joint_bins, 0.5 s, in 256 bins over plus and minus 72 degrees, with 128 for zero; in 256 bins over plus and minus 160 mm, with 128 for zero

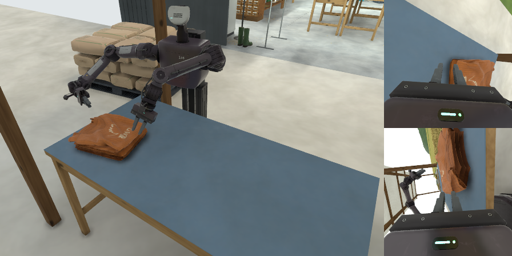R joints 32 84 -72 61 36 88 -2, 437 -492 118, 36 90 -24, -9 -22 -97, 15. L joints 119 20 -124 73 -45 27 -18, 674 63 230, 33 -33 -88, 7 -93 37, 25. Torso joints 681. Base. Camera 1504 756 962, -74 -36 -57, -43 90 -1

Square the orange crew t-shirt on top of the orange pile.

134 123 123 123 127 130 128 82 128 128 128 128 128 128 128 59 128 128 128 128
